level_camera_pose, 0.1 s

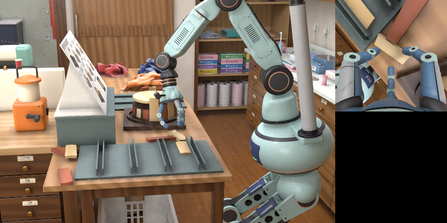R 32 579 1682, 16 92 -36, -38 39 84, 57, tips 0 -36 147, 32 19 147, -32 18 146. Base. Camera 633, 0 30 95, 100 0 0
R508645670516592464462539584057t500500500i500500500m500500500 B500500500

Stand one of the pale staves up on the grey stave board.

R508646670516592465461539584057
